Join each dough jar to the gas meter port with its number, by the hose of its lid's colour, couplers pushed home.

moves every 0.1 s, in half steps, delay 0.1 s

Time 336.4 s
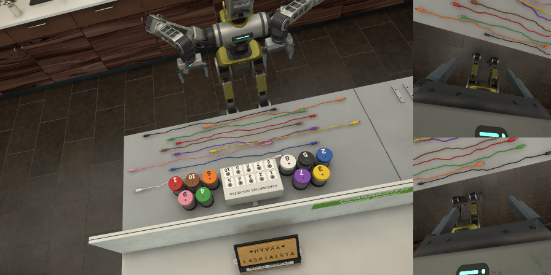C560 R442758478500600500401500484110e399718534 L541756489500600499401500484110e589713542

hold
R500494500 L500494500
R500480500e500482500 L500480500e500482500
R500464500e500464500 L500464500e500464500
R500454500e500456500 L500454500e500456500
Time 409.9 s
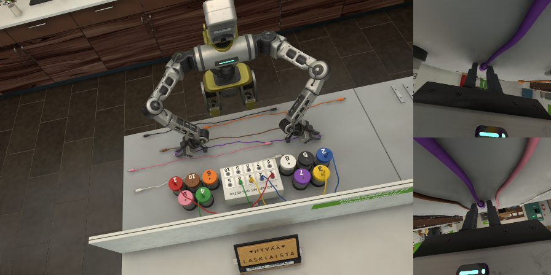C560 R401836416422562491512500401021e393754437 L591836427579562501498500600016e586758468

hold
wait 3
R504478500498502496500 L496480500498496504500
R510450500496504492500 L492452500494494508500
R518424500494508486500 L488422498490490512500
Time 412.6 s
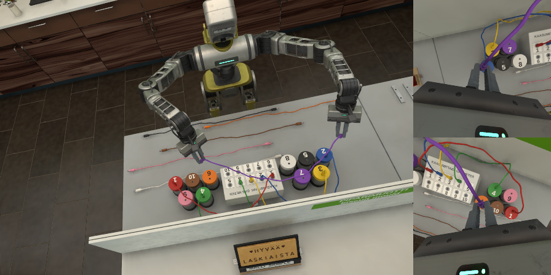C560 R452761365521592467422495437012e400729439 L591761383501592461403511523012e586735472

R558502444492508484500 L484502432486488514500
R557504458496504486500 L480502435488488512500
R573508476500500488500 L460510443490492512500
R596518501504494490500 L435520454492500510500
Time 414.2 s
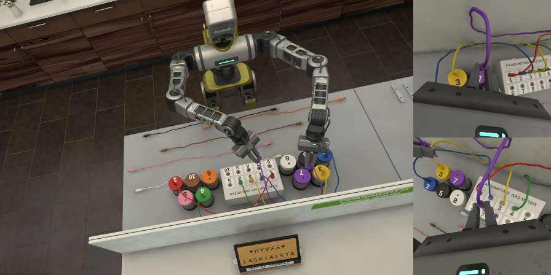C560 R509783374543583464430506429012e424738432 L559783362488580442402499520012e581747464

R502594514492500498500 L496596502e510538506
R502580504 L500582500e504534502
R500556502 L500556502e502524500
R500528502 L500526502e500510500
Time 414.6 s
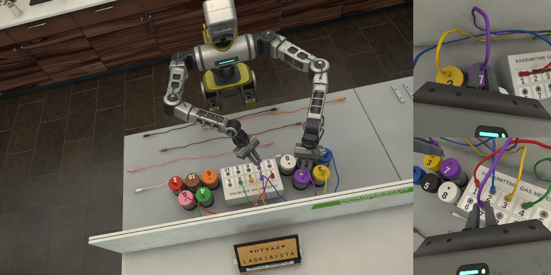C560 R510801378545578457431500428012e421744431 L558801363487579440402499520012e584754466

hold
hold
R498500500 L500500500
R500508500 L500508500
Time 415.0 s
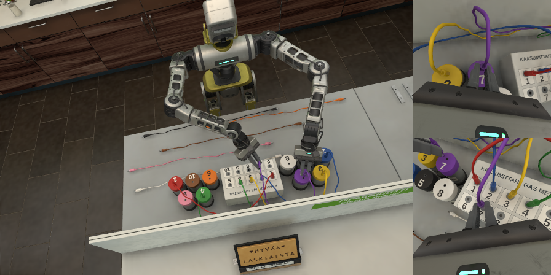C560 R510805378545578457430500428012e421746431 L558805363487579440402500520012e584756466

R500516500500498502500 L500518498
R500520500 L500520498500500498500
R498520500 L500518498
R498526500502500502500 L502524500502500500500
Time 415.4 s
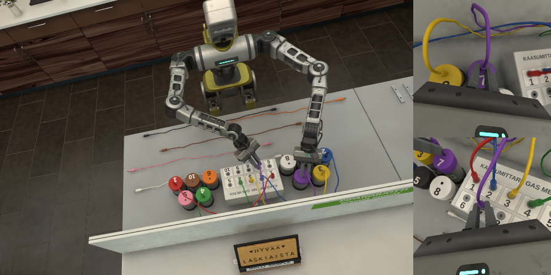C560 R510808378545579457431500427012e421747430 L558808363488579440402500520012e583757465

R494536498506502504500 L506536500506500500500
R492548496508502506500 L506548498508500498500
R490554494508500506500e516520496 L508554498510498496500
R490564494510500508500 L508562498512498496500
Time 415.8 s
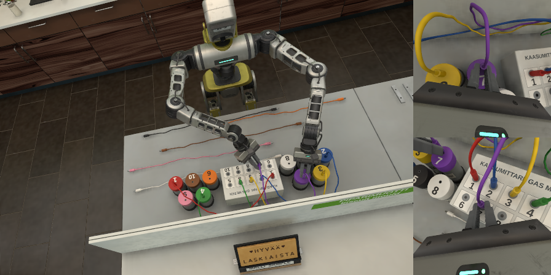C560 R510810378545579458431501427012e422750430 L558811363487579440402499520012e582759464

R488564494510502510500 L510564498512500496500
R488566494
R488562494 L510562498
R492546496508502510500 L508546500510498496500
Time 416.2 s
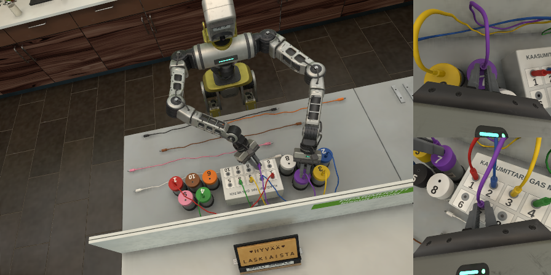C560 R510811378546578458432501427012e423751430 L558811363487579440402500520012e581760464

R494526498506502508500 L506526500506498498500
R496510500502502504500 L504508502502498498500e508492504
R498496502500502502500 L502494502500500498500e506488502
R500492502 L500492502500500500500e504486504
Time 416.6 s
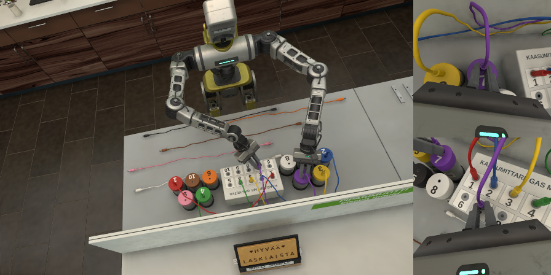C560 R510811378546578458431500427012e422750430 L558811363488578439402500520012e583759465

R500492502498500502500 Le500492498
R500492502498500500500
hold
R498492502500500498510 L500492502498500500510
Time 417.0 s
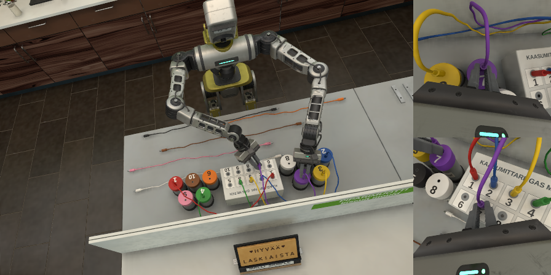C560 R510811378545579457431500428012e422749430 L558811363488579440402500520012e583758465

R498492502500500498509 L500492502498500500509
hold
L502502502
R498502500 L502502502
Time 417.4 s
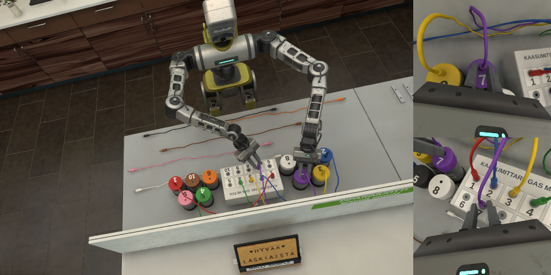C560 R510809378545578457431500428021e421748430 L558810363488578439402500520021e584758466

R492482508500500502500 L502482512
R479460519500498504500 L501458528502502498500
R455444535502494510500 L497440552506506492500
R435440546504490518500e445444519 L488430572510512484500
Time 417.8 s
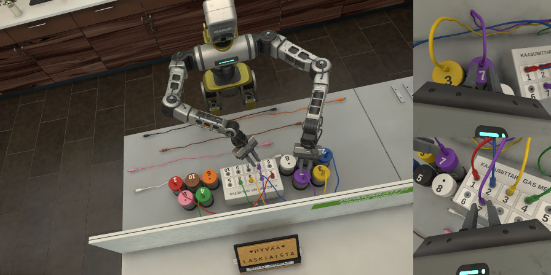C560 R507804381544579458432499427021e419745431 L559804367488579440402501521021e586756468

R423444550505488526500 L478428585517518478500
R417456552509484530500 L469434593523522473500e513444526
R411464548509482532500 L465446591525526469500e500444512
R407472541509482534500 L466462585527530465500
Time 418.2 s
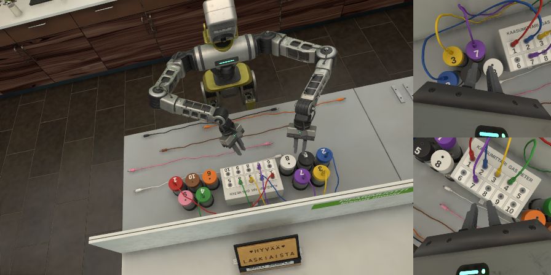C560 R489792392532588465441489420021e407734435 L553789386495587451408515535021e591745475

R409482532509484532500 L468482573529530463500
R413490522507486528500 L468498559531530463500
R416498514507488526500e465488521 L469512545529530463500
R420502508507488524500e469490519 L469520537529530463500
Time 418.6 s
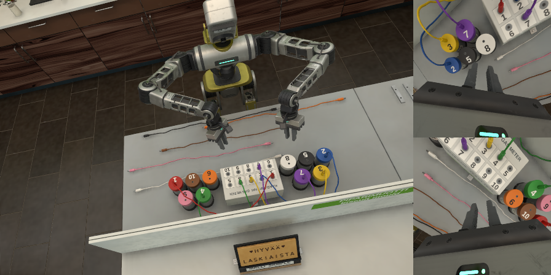C560 R470788398515595472454482413021e397730440 L546785400512595470424528559021e587737473

R424506504505488522500e472498515 L473528531529530463500
R422510500505490522500e470502515 L475530525527530465500
R414514496505490524500e468504517 L480526517521524473500
R404516491505486526500e465506519 L486520512515516480500
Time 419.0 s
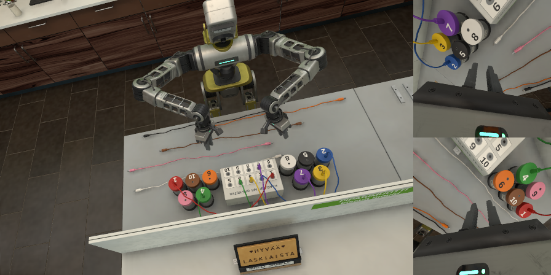C560 R452790398501597477465478409021e390729444 L540791407532593485448531579021e577734464

R390518491507484528500e463508521 L494510506508508490500
R378522491507484530500e461510523 L498504502
R374522491507484532500e461512525
R374522489507484532500e465514523
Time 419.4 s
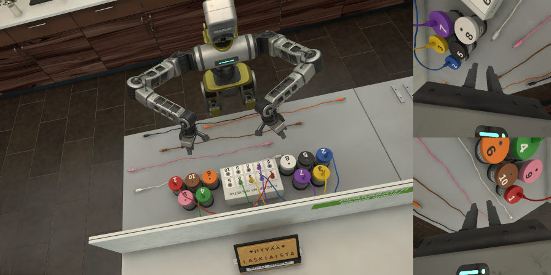C560 R428794396482596480481477404021e381731449 L539793408538592488454530584021e573734461

R376520489507484532500e467514523
R376520489507484532500e465524523
R376520489505484532500e465532523
R376520489507484532500e467534523 L498500500500500498500
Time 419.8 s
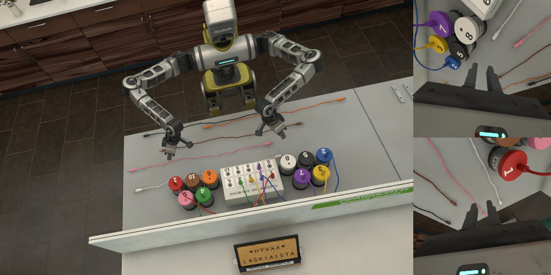C560 R400799393462591482499480402021e373735454 L539793408537592488454530583021e573734461

R384518489507484530500e471534521 L496506502504504494500
R396516489505486528500e478528517 L492516504510510486500
R412518488503488524500e482526515 L486530508519520477500
R426520484503490522500e488524510 L478542511523528469500
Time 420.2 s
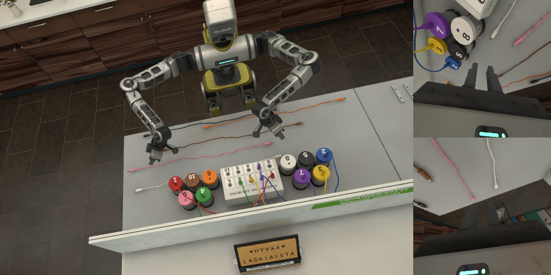C560 R376803390445581481513486402021e367742459 L538795408543590490461528587021e570735460

R435524480503490520500e496522500 L478552509527530463500
R441532472503490520500e502524492 L480558503527530463500
R445546462505488522500e513530478 L482574498527530465500
R453560451505488522500e527526465 L484584492525528465500
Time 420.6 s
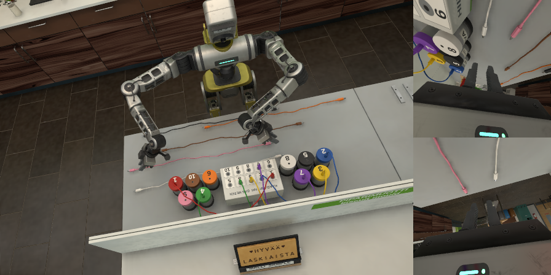C560 R362809385435573478523492403021e366747459 L533807410564576495488516598021e556740452

R470572441503488520500e546532445 L490592482521524471500
R484576436504490518500 L497590478517520478500
R497566446502492514500e551554453 L500566482510512486500e472538495
R505548462500496508500 L500536488504506494500
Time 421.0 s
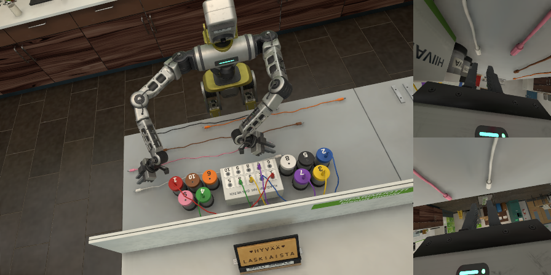C560 R355824373426563476531499405021e375755448 L531827406578563494506501600021e540754447

R505524480500498502500 L498514496
R504506492
L500500500
hold
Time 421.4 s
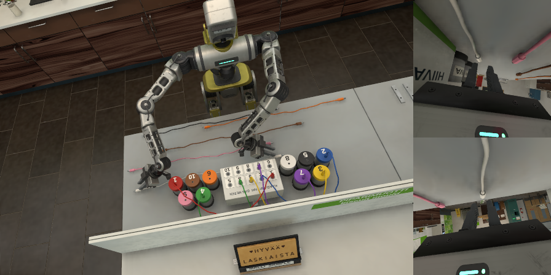C560 R356829369425562475533500405021e381761444 L531829405579561494508500600021e536758447

R498500498 L502500498500500500514
R492506494 L514506494500498500500
R486514488500498500500 L526514491500496500500
R482524486 L528524491
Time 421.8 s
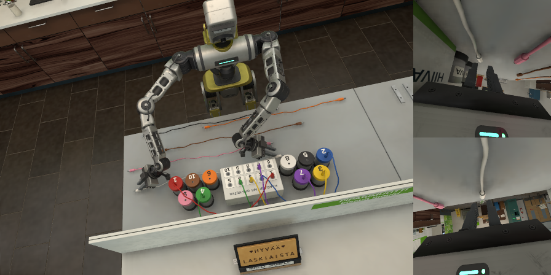C560 R355830368426562474533500405021e381761444 L533830404579562495507500600021e537758447

R482530490498498500500 L524528493500498500500
R486526494 L516524494
R492518496 L510518498
R498510498 L504510500
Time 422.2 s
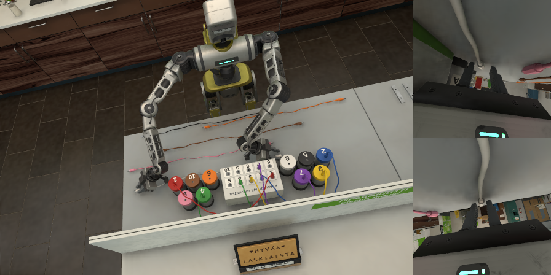C560 R351835366426561473534499406021e383765443 L538836403579561496505500600035e538762447

hold
hold
R500500500500500500479 L500502500500500500465
hold
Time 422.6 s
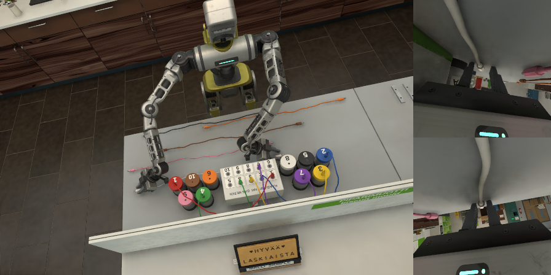C560 R351836366426561473534499406020e384766443 L538836403579561496505500600035e538763447

hold
hold
hold
hold
R502478506500502496500 L496482502498498504500
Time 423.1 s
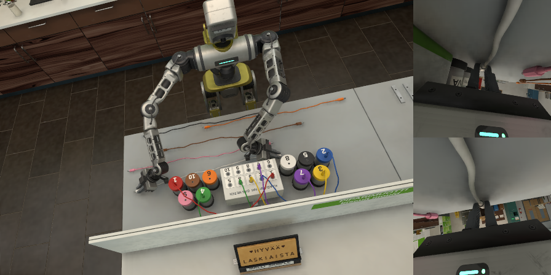C560 R351836366426561473534499406012e384766443 L538836403579561496505500600012e538763447

R508454514498504492500 L492458506494494508500
R515428524496508486500 L490426510490490512500
R525410531494512482500 L492406514488486516500e542428505
R537402531493518476500 L502396512483478524500e556418514
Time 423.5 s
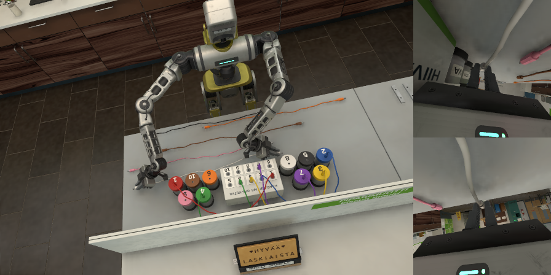C560 R353827369429565474531496405012e378760446 L537828404576565496502505600012e543756447

R549404531491522470500 L514396512479472527500
R559410528491524468500 L524404511477470529500
R567416526489528466500 L532416509477470529500
R575420524487530462500e496464510 L534428505479472527500
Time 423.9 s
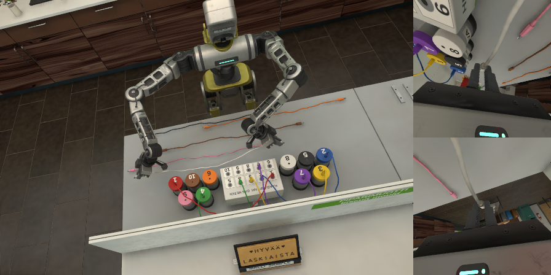C560 R363806375441578479514485402012e370750453 L539805407562578497481518596012e557740452

R579420522487532460500 L532438503481476523500
R581418522487532462500 L530440503481476523500e553470539
R581422520487530462500 L532438501479474525500
R578428514489528464500 L538434497477470527500
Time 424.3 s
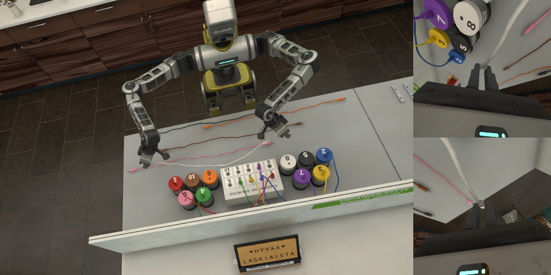C560 R380789381460590482486475404012e370743455 L546791408546588495458527587012e571732461

R576434506489528464500 L540430493475468529500
R578440494489528466500 L545432481475468531500
R580444486489528466500 L547436473475468531500
R585450474487526466500 L549444459473468531500
